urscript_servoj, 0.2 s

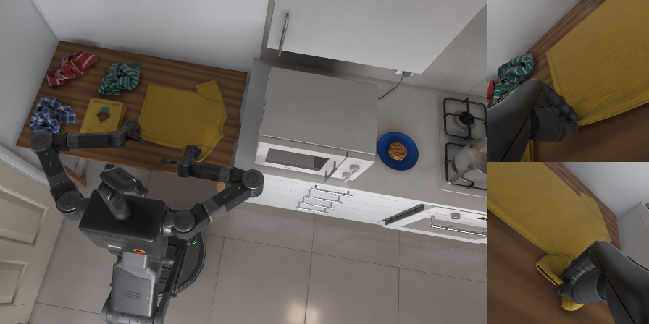R joints 91 50 -96 137 35 -85 92, 428 -145 797, 7 0 -100, 100 1 7, 0, tips 15 36 126, 21 51 126, 4 48 126, -12 47 122, -28 49 110. L joints 87 46 -88 122 39 -80 80, 503 142 797, 7 0 -100, -100 0 -7, 0, tips 15 -37 126, 22 -51 126, 4 -52 126, -12 -47 122, -27 -49 109. Torso joints 179. Base. Camera -145 -420 2441, 34 1 -94, 16 -99 5
servoj([1.5867, 0.8757, -1.6812, 2.3982, 0.6178, -1.4816, 1.5973]) # right
rq_move(255) # right
set_thumb([0.015, 0.036, 0.126]) # right
set_index([0.021, 0.051, 0.126]) # right
set_middle([0.004, 0.048, 0.126]) # right
set_ring([-0.012, 0.047, 0.122]) # right
set_little([-0.028, 0.049, 0.110]) # right
servoj([1.5212, 0.8053, -1.5425, 2.1318, 0.6741, -1.3910, 1.4041]) # left
rq_move(255) # left
set_thumb([0.015, -0.037, 0.126]) # left
set_index([0.022, -0.051, 0.126]) # left
set_middle([0.004, -0.052, 0.126]) # left
set_ring([-0.012, -0.047, 0.122]) # left
set_little([-0.027, -0.049, 0.109]) # left
set_torso([0.179])
set_base([0.000, 0.000, 0.0000])

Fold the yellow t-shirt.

servoj([1.5821, 0.8754, -1.6854, 2.3949, 0.6090, -1.4793, 1.5990]) # right
set_thumb([0.015, 0.046, 0.125]) # right
set_index([0.021, 0.047, 0.125]) # right
set_middle([0.004, 0.046, 0.125]) # right
set_ring([-0.012, 0.048, 0.122]) # right
set_little([-0.027, 0.050, 0.110]) # right
servoj([1.5205, 0.8050, -1.5433, 2.1299, 0.6731, -1.3899, 1.4038]) # left
set_thumb([0.015, -0.045, 0.124]) # left
set_index([0.021, -0.048, 0.125]) # left
set_middle([0.004, -0.051, 0.125]) # left
set_little([-0.027, -0.048, 0.109]) # left
set_base([0.000, 0.000, 0.0001])
